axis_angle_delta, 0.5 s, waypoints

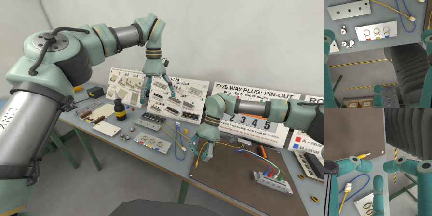R 427 -131 77, -41 20 -89, -45 80 39, 21, tips 0 -19 133, 16 9 133, -16 10 133. L 577 82 295, 0 0 -100, 0 -100 0, 142, tips 0 82 147, 71 -41 147, -71 -41 147. Base. Camera 116 8 517, 84 8 -54, 9 -100 0

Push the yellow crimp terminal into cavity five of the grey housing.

right position: 0.8 0.4 -6.4; rotation: -0.49 0.40 -0.77 23.4; gripper: 2.1; thumb: 0.0 0.0 0.0; index: 0.0 0.0 0.0; middle: 0.0 0.1 0.0
left position: 0.0 0.0 0.0
base: 0.0 0.0 0.0
